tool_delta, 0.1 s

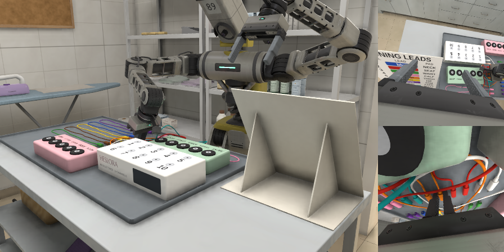R -195 366 1138, -34 88 33, -69 0 -72, 11. L 157 49 862, -48 79 -39, -64 0 77, 110. Base. Camera 388, 0 26 97, 100 2 0

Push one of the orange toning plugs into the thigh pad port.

R477500491500501501489 L500500500
